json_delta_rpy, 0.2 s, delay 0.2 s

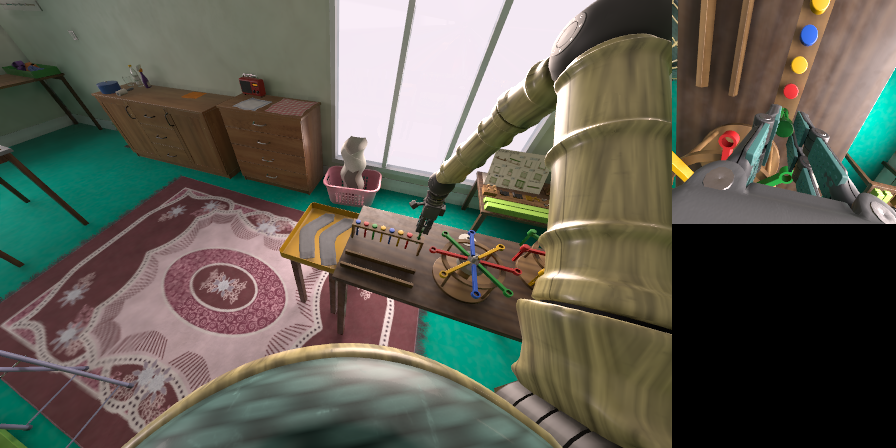R 726 -465 173, 2 0 -100, 88 -47 2, 20. Base. Head -8 46. Camera 131 -12 871, 69 -10 -72, -14 -99 0

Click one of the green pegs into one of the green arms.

{"arm": {"position": {"x": -2.4, "y": -18.5, "z": 43.5}, "rotation": {"roll": 0.0, "pitch": 0.0, "yaw": -8.3}, "grip": 0.00}}
